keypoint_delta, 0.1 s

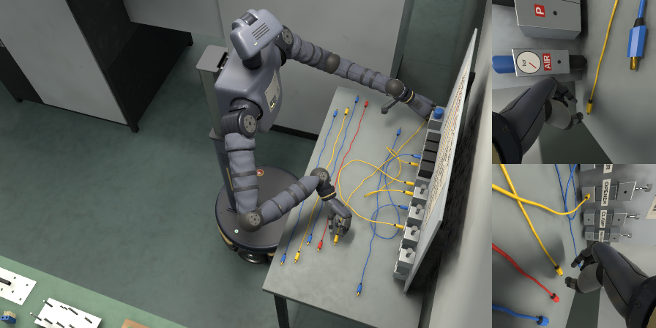R 170 1643 796, -24 71 -67, 94 0 -33, 12, tips 15 28 125, 15 66 125, 7 44 74, -10 40 66, -21 39 59. L 620 1643 1342, 61 71 37, -52 0 85, 11, tips 16 -28 124, 16 -65 126, 6 -44 74, -10 -40 66, -21 -39 60. Base. Camera 1689, -9 82 56, 99 11 0

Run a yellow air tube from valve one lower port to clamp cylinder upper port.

R500512500504500498496500501t500500500i500500500m500500500r500500500l500500500 L501512500501500497497500504t500500500i500500500m500500500r500500500l500500500
